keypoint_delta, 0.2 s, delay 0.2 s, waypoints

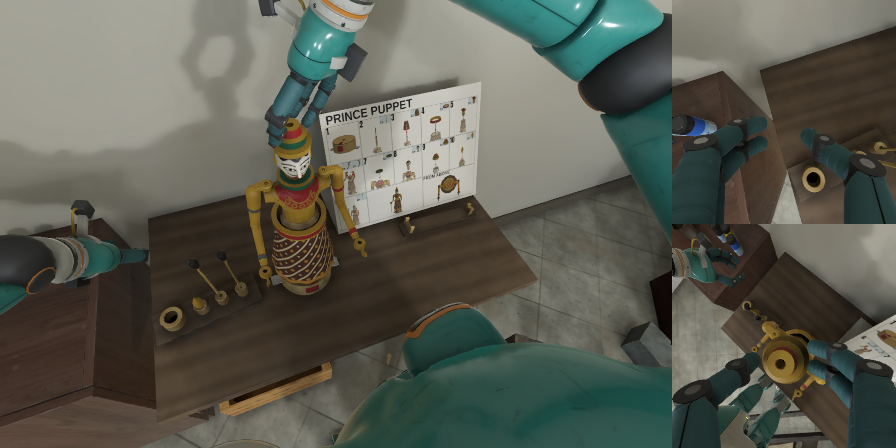R -53 278 350, -38 92 2, 41 15 90, 48, tips 0 -33 146, 12 32 147, -12 32 146. L -375 523 290, -12 83 55, 99 13 1, 34, tips 0 26 146, 12 -25 146, -12 -25 146. Base. Camera 709, 2 82 57, 100 -3 0

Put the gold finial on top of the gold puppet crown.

R536448507501501505497500497t500500500i500500500m500500500 L552526476510510480501512482t500500500i500500500m500499500 B500500500
